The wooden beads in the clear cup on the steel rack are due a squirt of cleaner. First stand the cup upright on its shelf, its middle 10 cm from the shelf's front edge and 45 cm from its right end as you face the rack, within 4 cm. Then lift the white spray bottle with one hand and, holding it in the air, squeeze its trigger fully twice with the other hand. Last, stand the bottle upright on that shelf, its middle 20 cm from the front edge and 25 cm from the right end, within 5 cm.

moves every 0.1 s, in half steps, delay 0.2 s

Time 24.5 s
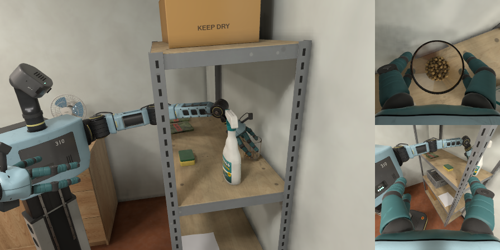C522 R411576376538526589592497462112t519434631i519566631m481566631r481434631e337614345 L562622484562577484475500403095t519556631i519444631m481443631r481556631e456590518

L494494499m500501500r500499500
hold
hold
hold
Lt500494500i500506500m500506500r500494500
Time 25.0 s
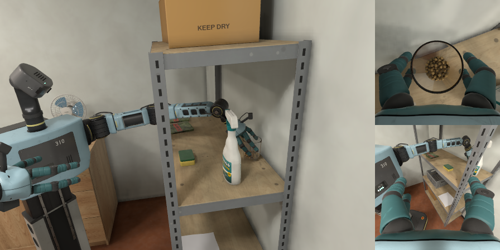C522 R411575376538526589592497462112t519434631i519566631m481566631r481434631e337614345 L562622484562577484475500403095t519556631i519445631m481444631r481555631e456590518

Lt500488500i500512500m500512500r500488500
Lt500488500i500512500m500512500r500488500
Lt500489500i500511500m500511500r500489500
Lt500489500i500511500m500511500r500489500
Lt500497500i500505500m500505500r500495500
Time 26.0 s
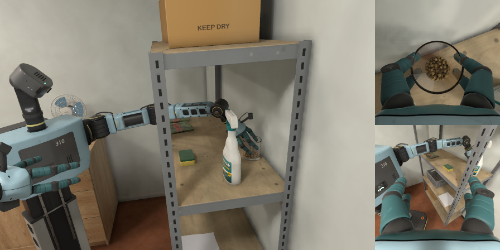C522 R411575377538526589592497462112t519434631i519566631m481566631r481434631e337614345 L562622484562577484475500403062t519538631i519460631m481459631r481540631e456590518

Li500551480
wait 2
L488476504499502498500
L478458511499504498500
L449450526499508498500
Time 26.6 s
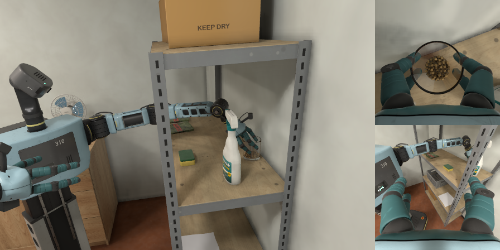C522 R411575376538526589592497462112t519434631i519566631m481566631r481434631e337614345 L562621484562577484475500403061t519537630i519461631m481459631r481540631e456589518

L419456543500514500500
L392464557500518500500
L377472564500520500500
L371478566500522500500
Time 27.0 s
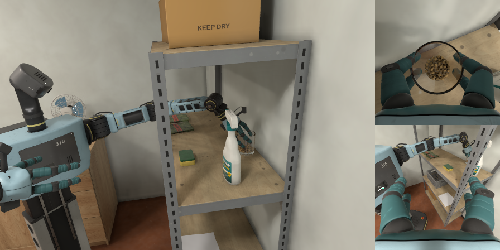C522 R411575376538526589592497462112t519434631i519566631m481566631r481434631e337614345 L552615490562576480469500405061t519537630i519461631m481459631r481540631e450589534

L371484566500524503500
L371488566500524503500
L370492565500524503500
L370496565500524503500
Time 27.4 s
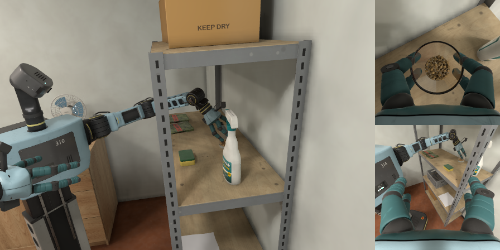C522 R411575377538526589592497462112t519434631i519566631m481566631r481434631e337614345 L531612500559576473458501409060t519537630i519461631m481459631r481540631e436594553

L368500566500524503500
L370506565500524503500e391536556
L370510565500524503500e387540545
L373514562500522503500e388544534
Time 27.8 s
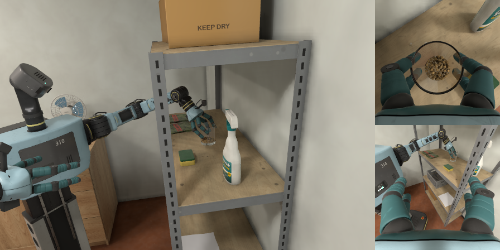C522 R411575377538526589592497462112t519434631i519566631m481566631r481434631e337614345 L510612511555576466446501416060t519537630i519461631m481459631r481540631e418599565

L379518560500522503500e392544523
L394522553501520502500
L410528545501518502500
L437536531
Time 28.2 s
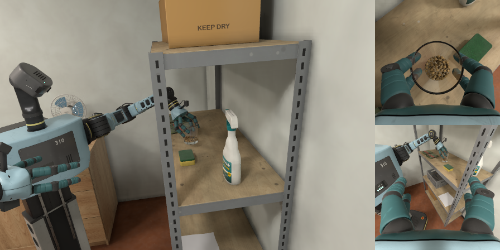C522 R411575377538526589592497462112t519434631i519566631m481566631r481434631e337614345 L493615520551576460438501422060t519537630i519461631m481459631r481540631e403605569

L461538516
L481530505498504501500
hold
hold
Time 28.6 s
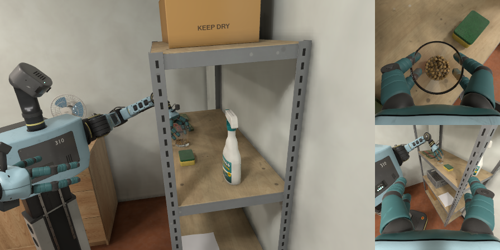C522 R411575377538526589592497462112t519434631i519566631m481566631r481434631e337613345 L483621524548576457433501426060t519537630i519461631m481459631r481540631e390609570

hold
hold
R503496510500504500500t500506500i500494500m500494500r500506500 Lt500476495i500540488m500543488r500459488
R510494518498510501500t500512500i500488500m500488500r500512500 Lt500492500i500514499m500515499r500485499
R518490529498516501500t500511500 Lt500501500i500499500m500499500r500501500
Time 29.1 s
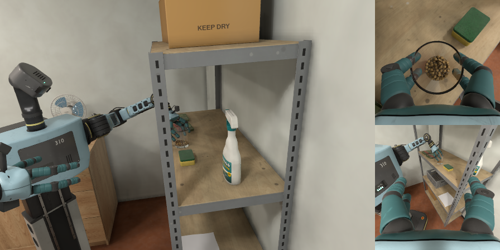C522 R411575376538526589592497462112t519434631i519566631m481566631r481434631e337614345 L482622524548576457432500426061t519537630i519461631m481459631r481540631e389610570

R525488534497520503500t500510499i500490499m500490499r500510499 Lt500503500i500497500m500497500r500503500
R530486543496524501500t500508501i500487502m500487502r500513502 Lt500504500i500496500m500496500r500505500
R534484547496526501500t500503500i500497500m500497500r500503500 L497500503500500500500t500518500i500485500m500484500r500516500
R537482552496530501500t500511500i500484500m500484500r500516500 Lt500529499i500472498m500473497r500527498
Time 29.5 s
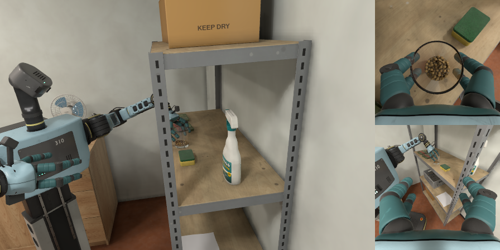C522 R415574381545527585589497454088t519449631i519552631m481552631r481448631e337613345 L482622524548576457432500426068t519541630i519457631m481456631r481543631e389610570

R540482555497532503500t500521498i500469496m500469496r500531496 L497496503t499535491i500466491m500466489r500533490
R543482556497532503500t500497500i500504499m500504499r500496499 L489478506t499523491i500476491m500478491r500523491
R541482557497532503500t500489500 L485458510t500510494m500489494e503500500
R541480557497532503500 L489438499497496497500i500496497e517500499
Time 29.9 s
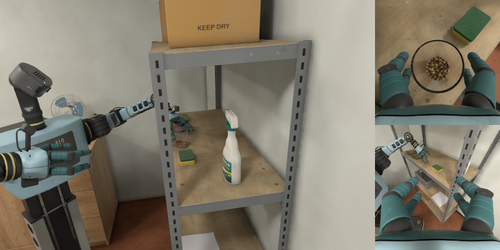C522 R422572390558531575580497440050t519464631i519531631m481531631r481469631e339611345 L482622525548577457432500426112t519574626i519428627m481427626r481571627e389610570

R540480558496532501500 L501430479496494493500e528492500
R541482557496532501500 L524440444494488489500r500501500e542484501
R541482557494534502500 L546454414493484485500e557476500
R543482556495534504500 L559468392490482482500e567472497
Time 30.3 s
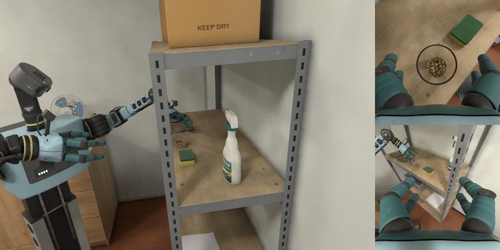C522 R429569398568533565569497428082t519450631i519549631m481549631r481451631e341607345 L481614525549576457434501425112t519579623i519421623m481422623r481578623e391609570

R541480557496534501500 L563474384489480480500e578472491
R541480560496532501500 L562478380488480479500
R541478560496532501500 L559482380488480479500
R542478558496532501500 L557488376487480477500
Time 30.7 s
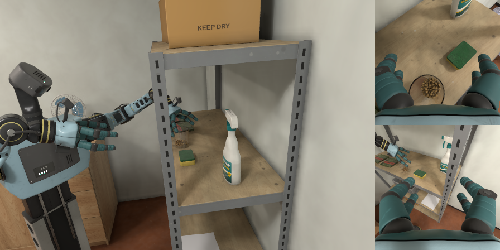C522 R438566408580537548553496415084t519450631i519550631m481550631r481450631e349596348 L492607507561569460443503418112t519579623i519421623m481421623r481579623e405604569

R541480557496534501500e554434541 L554496373488478476500
R540482555494532502500e554436547 L552504370487478475500
R539482554497532503500e550434552 L546510370487476475500
R536484551497528503500e548442556 L542518371486476473500
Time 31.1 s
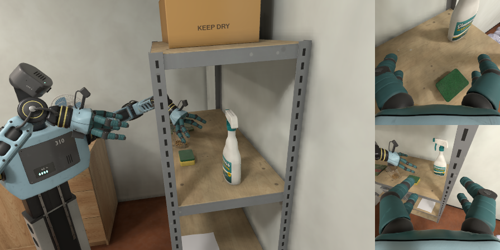C522 R444564416586539534539494408084t519450631i519550631m481550631r481450631e356589352 L502605490571560464452503412112t519579623i519421623m481421623r481579623e417599565

R532486546497526503500 L535524376487476475500
R528486541496524501500 L529528386488480476500
R523488535496522501500 L520528398488482479500
R520490530497518500500 L514526416489484480500
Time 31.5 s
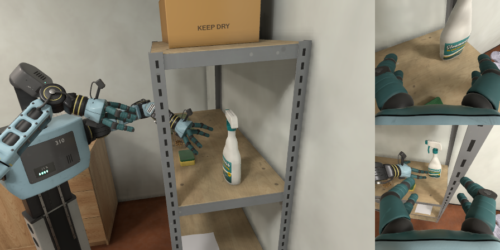C522 R451561425589541519524493403084t519450631i519550631m481550631r481450631e364579361 L511608469583547471466503406112t519579623i519421623m481421623r481579623e434594554

R513492525497514500500 L511522434492488484500
R508494516 L504514458
L501506479498496494500
R497496503500502500500
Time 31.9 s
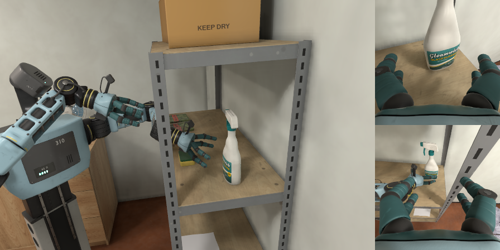C522 R456560430590542508513491401084t519450631i519550631m481550631r481450631e369573369 L515612455590537477475500403112t519579623i519421623m481421623r481579623e446594541

hold
hold
hold
hold
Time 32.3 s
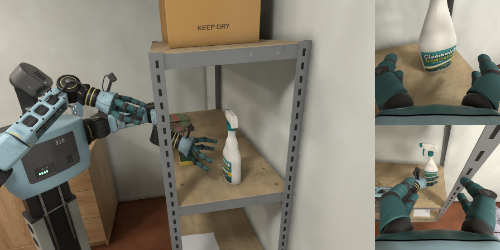C522 R456559431590542506511491401084t519450631i519550631m481550631r481450631e370572371 L515613452591534478477500403112t519579623i519421623m481421623r481579623e448594538

hold
R494498499 L498500501
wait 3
L516506495e506494485
L537512488500498500500
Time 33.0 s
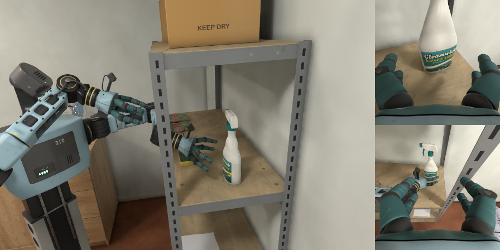C522 R456559431590542506511491401084t519450631i519550631m481550631r481450631e370572371 L516613452591534478477500403112t519579623i519421623m481421623r481579623e448594538

L560520482
R496500498 L572526477500496500500
L575526478
L572524480500496500500
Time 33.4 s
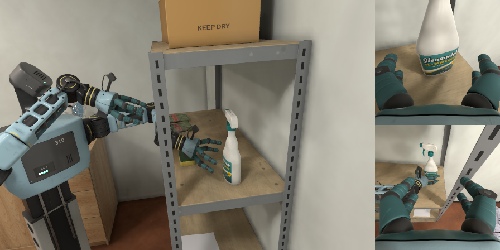C522 R456559431590542506511491401084t519450631i519550631m481550631r481450631e370572371 L523616450592535479478500402112t519579623i519421623m481421623r481579623e450594534

L557518484
L542514489
L522506492
L509502495
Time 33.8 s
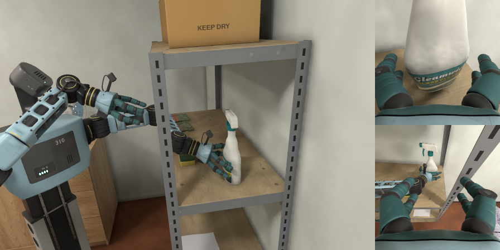C522 R456559431590542506511491401084t519450631i519550631m481550631r481450631e370572371 L535620447592535481480500402112t519579623i519421623m481421623r481579623e453595527

hold
hold
hold
Lt500489507i500510507m500510507r500487508
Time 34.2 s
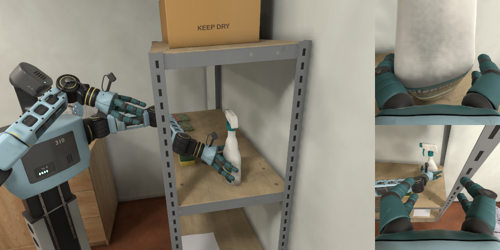C522 R456559431590542506511491401084t519450631i519550631m481550631r481450631e370572371 L537621447592535481480500402112t519579623i519421623m481421623r481579623e454595526

hold
Lt500489507i500498499m500511507r500487507
Lt500489503m500512504r500487503
Lt500488501m500513502r500488501
Lt500487501m500512501r500488500
